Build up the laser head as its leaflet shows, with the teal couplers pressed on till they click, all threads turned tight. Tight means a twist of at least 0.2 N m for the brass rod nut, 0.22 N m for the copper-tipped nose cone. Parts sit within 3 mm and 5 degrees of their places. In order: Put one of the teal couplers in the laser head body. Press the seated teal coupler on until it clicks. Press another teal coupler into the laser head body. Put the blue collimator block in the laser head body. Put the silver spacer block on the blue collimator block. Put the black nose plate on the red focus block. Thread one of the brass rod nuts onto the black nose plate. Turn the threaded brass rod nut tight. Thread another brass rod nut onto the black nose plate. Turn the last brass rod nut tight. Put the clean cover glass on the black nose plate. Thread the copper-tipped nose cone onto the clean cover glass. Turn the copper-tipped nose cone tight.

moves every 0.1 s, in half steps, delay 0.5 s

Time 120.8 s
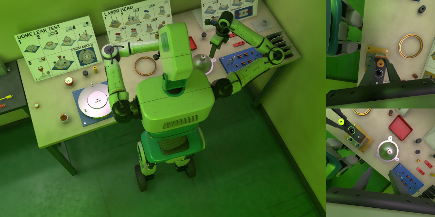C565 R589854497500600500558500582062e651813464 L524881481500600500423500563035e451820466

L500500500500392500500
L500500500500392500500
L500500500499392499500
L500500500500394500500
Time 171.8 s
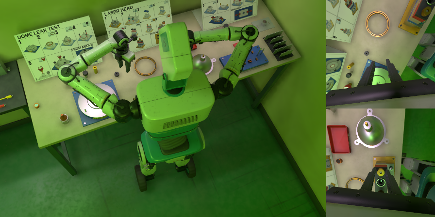C565 R546881490500600500551500414035e621808491 L464871478500600500580500440039e405817433

R500502500501394499500
R500500500501394499500
R500500500500392500500
R500500500500392500500e500502500
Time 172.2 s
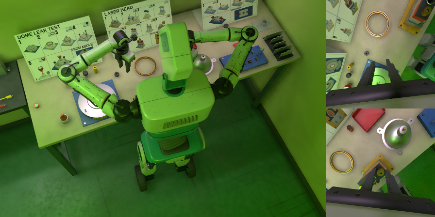C565 R546881490499600500595501469035e621810491 L464871478500600500580500440039e405817433

R501500499500392500500
R500500500500396500478
R500500500501412499500
R500500500501432499500
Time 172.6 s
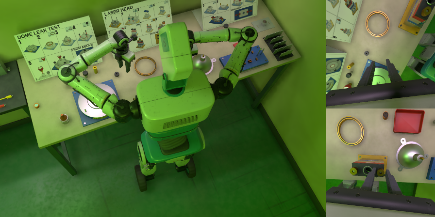C565 R546881490500600500583500556035e621811492 L464871478500600500580500440039e405817433

R500500500500462500500
R499502501500488500500
hold
hold
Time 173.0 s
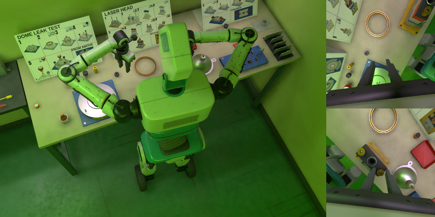C565 R546881490500600500532500595035e621813492 L464871478500600500580500440039e405817433

hold
R500502500500526500500e499490499
R500502500500556500500
R500502500500582500500
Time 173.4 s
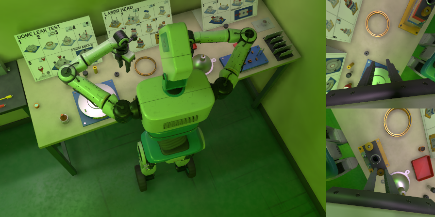C565 R546881489500600500515500599025e621813492 L464871478500600500580500440039e405817433

R500502500500600500500
R499502501500608500500
R499502501500608500500e501490499
R500500500500608500500
R500500500500608500500
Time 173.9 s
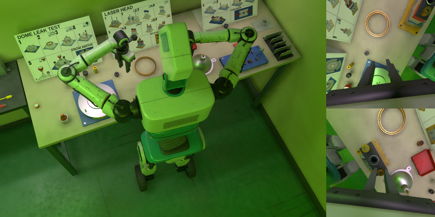C565 R546881489500600500542500591025e621812492 L464871478500600500580500440039e405817433

R500500500500608500500e499492499
R499500501500608500500
R499500501500608500500e499490499
R500500500500608500500
